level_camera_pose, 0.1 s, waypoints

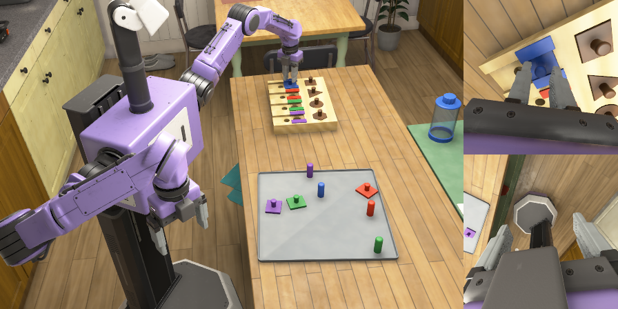R -163 742 679, 0 100 0, -77 0 -63, 94. L 165 1007 1759, 0 100 0, 82 0 -57, 29. Base. Camera 1082, -5 62 78, 100 8 0
R459685420500600500423500437094 L541752690500600500582500443029 B500500500

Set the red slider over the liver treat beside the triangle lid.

R459686420501600500423500436094 L542747685500600500582500443029
